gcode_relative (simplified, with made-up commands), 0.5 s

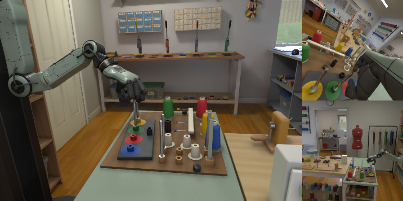R 530 42 1007, 17 -4 -99, 95 -25 17, 17, tips 23 31 129, 23 82 130, 8 52 89, -13 48 80. Camera 846 -699 1282, -30 90 -31, 95 30 -4

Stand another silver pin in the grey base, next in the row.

G91 G1 X80.7 Y-59.6 Z41.5 A0.8 B2.9 C10.4 S16.8
